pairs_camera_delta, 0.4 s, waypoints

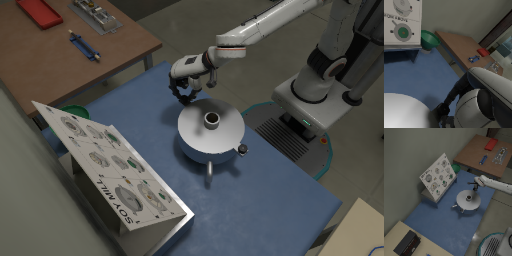R -29 -119 962, -4 56 83, -93 -32 18, 9, tips 14 45 175, 23 88 178, 9 64 99, -14 58 88, -31 57 79. Base. Camera 888, 4 -56 -83

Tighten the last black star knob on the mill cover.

position x=+0 y=+2 z=-2 rotation rx=-0.2 ry=+0.2 rz=+0.3 grip=+10 thumb thumb_x=+8 thumb_y=-7 thumb_z=+0 index index_x=-2 index_y=+6 index_z=+0 middle middle_x=+0 middle_y=+0 middle_z=-1 ring ring_x=+0 ring_y=+0 ring_z=-1 little little_x=+0 little_y=+0 little_z=+0 | base forward=+0 left=+0 turn_left=+0.0
